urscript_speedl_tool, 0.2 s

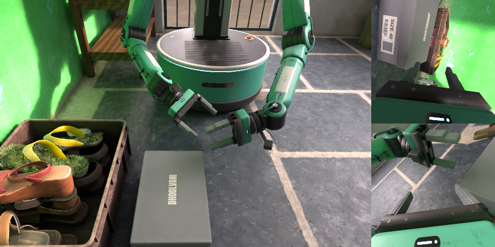R 77 523 680, 77 47 -43, -60 29 -75, 110. L 94 502 572, -93 28 -22, -27 -96 -6, 66. Camera 709, 1 61 79, 100 -2 0

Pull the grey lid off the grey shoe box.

speedl(in_tool([-0.078, 0.028, 0.044, 0.00, 0.00, 0.00]), a=5) # right
rq_move(0) # right
speedl(in_tool([-0.002, -0.093, 0.025, 0.00, 0.00, 0.00]), a=5) # left
rq_move(102) # left
